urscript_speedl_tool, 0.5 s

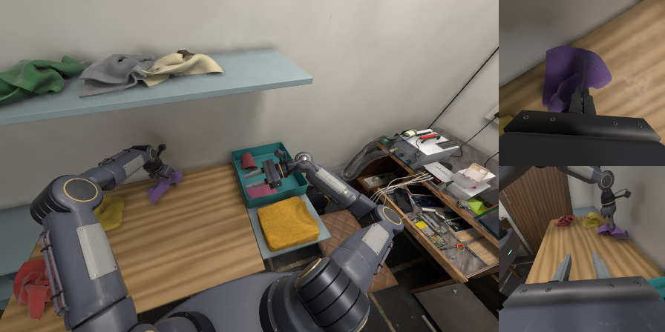R -3 568 443, -94 31 -17, -18 0 98, 40. L -395 687 556, 2 97 26, 95 6 -30, 2. Base. Camera 1572, 0 73 68, 100 0 0

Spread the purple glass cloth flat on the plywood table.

speedl(in_tool([0.000, 0.000, 0.000, 0.00, 0.00, 0.00]), a=5) # right
rq_move(162) # right
speedl(in_tool([-0.025, 0.093, -0.150, -0.11, 0.02, 0.37]), a=5) # left
rq_move(255) # left
set_base([0.000, 0.000, 0.000])
